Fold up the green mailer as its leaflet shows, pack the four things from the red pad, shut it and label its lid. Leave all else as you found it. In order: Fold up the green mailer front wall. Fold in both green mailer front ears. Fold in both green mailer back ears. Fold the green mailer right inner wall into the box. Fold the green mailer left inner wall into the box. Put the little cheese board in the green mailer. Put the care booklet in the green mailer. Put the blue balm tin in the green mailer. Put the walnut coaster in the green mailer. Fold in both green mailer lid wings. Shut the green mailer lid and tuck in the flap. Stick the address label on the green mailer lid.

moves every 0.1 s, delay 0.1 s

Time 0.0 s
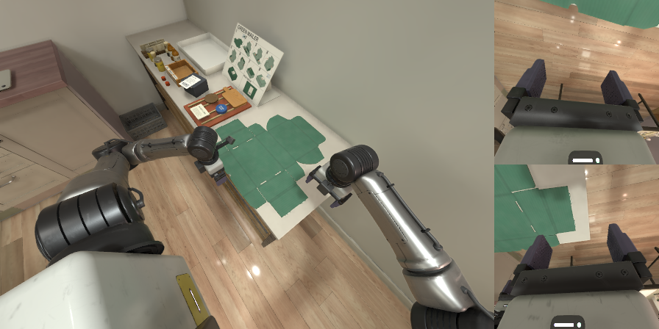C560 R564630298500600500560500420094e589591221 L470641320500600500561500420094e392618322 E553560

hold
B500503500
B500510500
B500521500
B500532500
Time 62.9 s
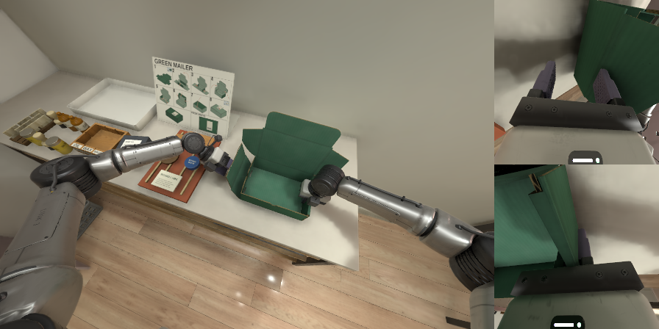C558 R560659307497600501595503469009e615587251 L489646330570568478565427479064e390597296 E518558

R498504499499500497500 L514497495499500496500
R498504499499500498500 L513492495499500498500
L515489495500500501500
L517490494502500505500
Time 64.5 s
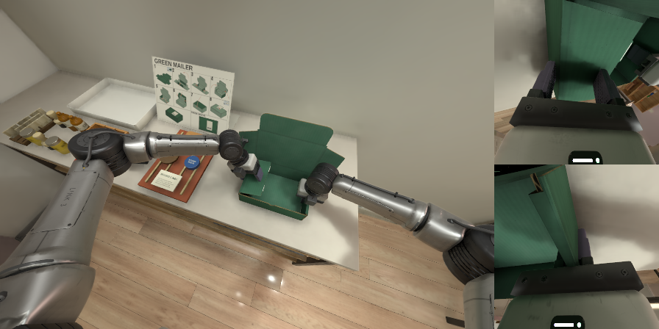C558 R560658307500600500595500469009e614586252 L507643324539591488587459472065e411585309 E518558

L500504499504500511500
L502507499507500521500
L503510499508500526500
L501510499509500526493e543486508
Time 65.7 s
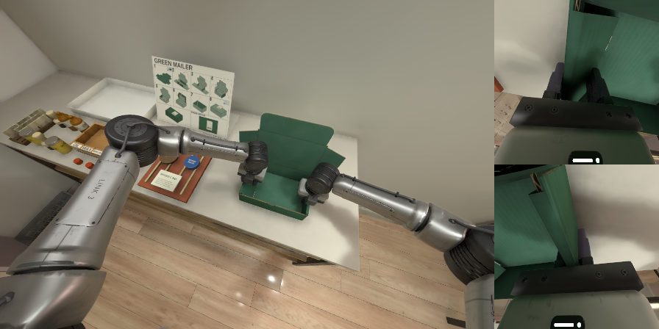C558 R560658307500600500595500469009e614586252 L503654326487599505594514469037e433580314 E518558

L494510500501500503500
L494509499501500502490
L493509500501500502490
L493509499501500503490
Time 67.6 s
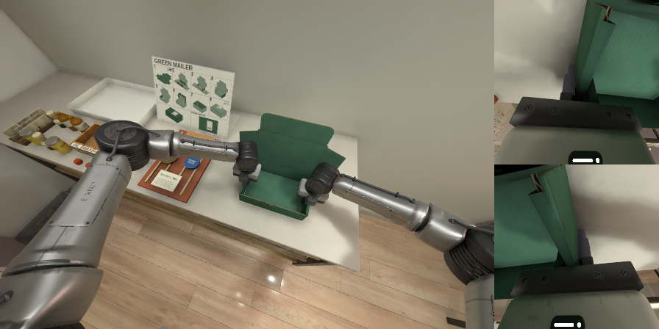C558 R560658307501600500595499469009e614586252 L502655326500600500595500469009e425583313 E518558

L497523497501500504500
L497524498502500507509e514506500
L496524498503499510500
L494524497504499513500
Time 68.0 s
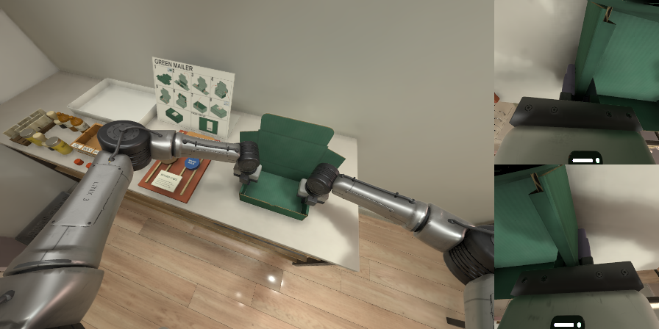C558 R560659307501600500595499468009e614587252 L502657327496600501595504469010e428583313 E518558

L493524497505499515500
L493524497505499516509
L494523496503499512509
L495523496502499508509
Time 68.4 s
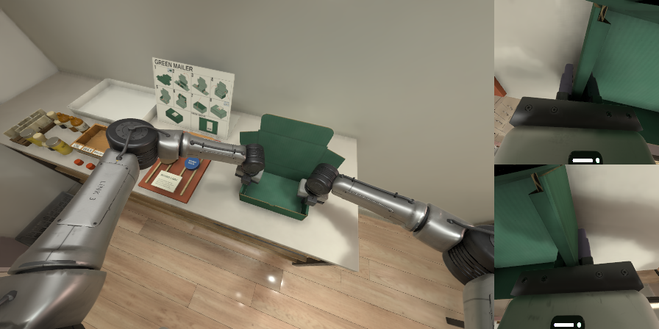C558 R560659307501600500595499468009e614587252 L501658327485599506594516469018e432582313 E518558

L495519495501499506509
hold
L496514495500499503509
hold
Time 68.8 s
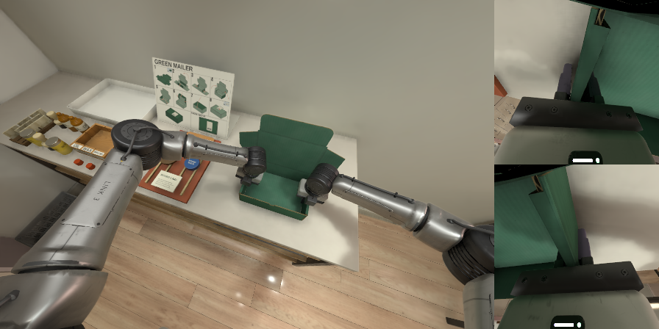C558 R560659307500600500595500469009e614587252 L500659327482598506593519470019e434583313 E518558

hold
hold
hold
R498503496500499500519 L498509495498500496510
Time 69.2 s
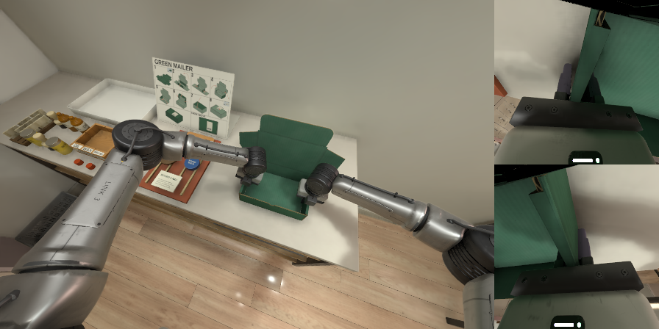C558 R560659307500600500595500469009e614587252 L500659327482598506593519470019e434583313 E518558

L500506495497500491509
R498501497 L500501495497500488500
R500498498 L500496496496500488500
R501487499 L500482498497500492500
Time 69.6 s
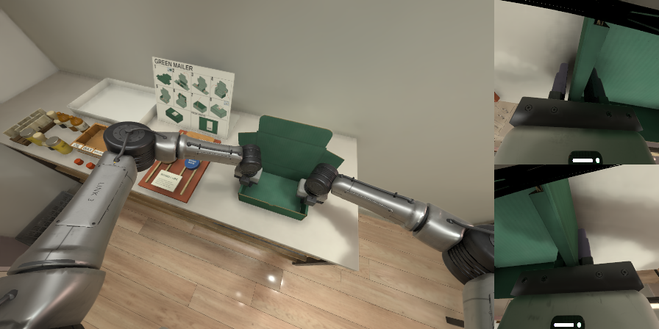C558 R559658307500600500595500469015e614586252 L501658326497600501595503469029e427584313 E518558

R501474500 L500467501499501497500e489481501
R503464501500499500500 L495457504500508499500e487473501
R505460499500496500500 L487457505500518500520e482475499
R511460497500486501500 L478470506500530500500e478481497
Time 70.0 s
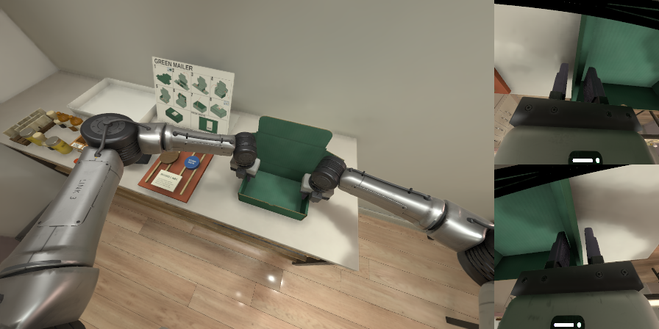C558 R561642306500600500597500474028e617579251 L497640327500600500587500452028e420575313 E518558

R519464497500477500500e508487493 L473486509500539500500e475488495
R525470496499470500500e515483484 L471495510500543501500
R527475495500466500500e514481484 L470497510500544501500
R528478496500465500500 L469499511500545500500
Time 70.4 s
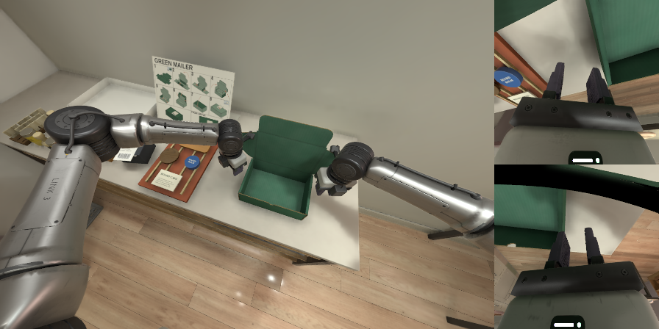C558 R572628305500600501598500520028e623570244 L484637331500600500541500409049e409570310 E518558

R527479496499465500500 L467500512500544500500
R527478496500464500500 L463500518500540501500
R527479496500465500500 L460501525500534501500
R525481497500469500500 L458503532500522500500
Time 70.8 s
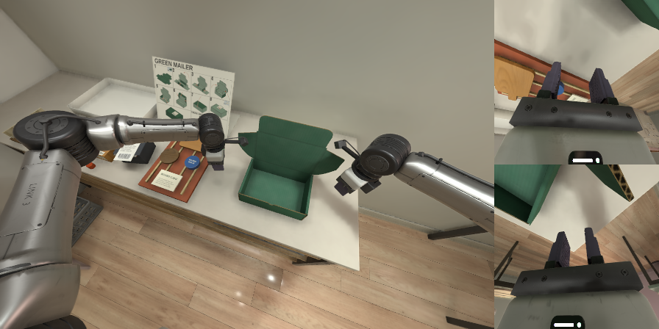C558 R584619303500600500575500566028e629566236 L468637340500600500487500401049e398570306 E518558

R520484497500475500500e507491488 L458504535500511500500e483500493
R511491498500485500500 L460504537500506500500e487499493
L460503537501504500500e493501497
L459504537501504501500
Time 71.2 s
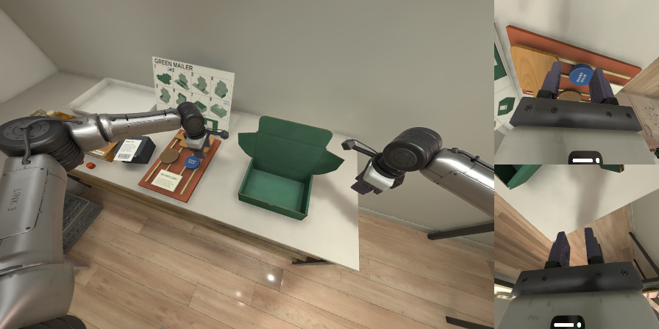C558 R588616303500600500562500579028e631564233 L450639356500600500478500402049e392571303 E518558

L459504537500504501500
L461504537500504500500
L461504537500504500500
L460504537501504501500
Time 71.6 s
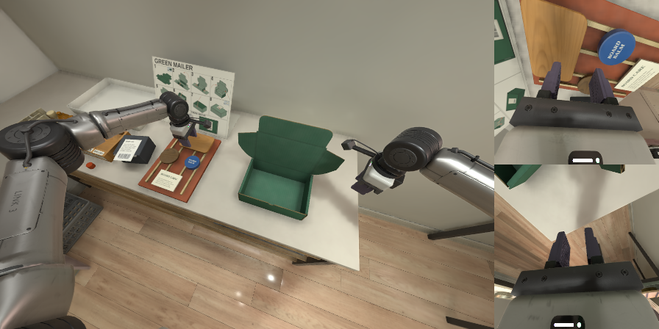C558 R588616303500600500562500579028e631564233 L434640370500600499473500404049e392574303 E518558

L461504536501504501500e514505506
L466503533501503500500e519504509
L472502527500503500500e521507509
L485502516
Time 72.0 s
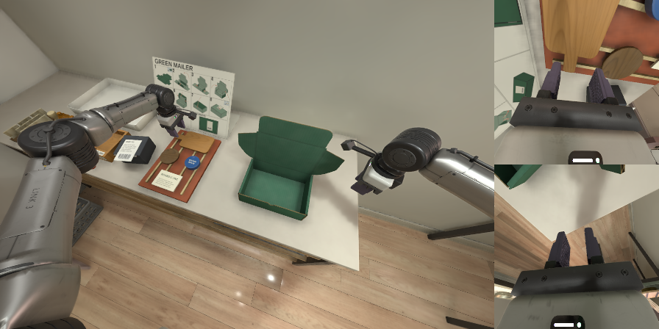C558 R588616303500600500562500579028e631564233 L419642383500600500468500405049e400577306 E518558

L496501505
hold
hold
hold
hold
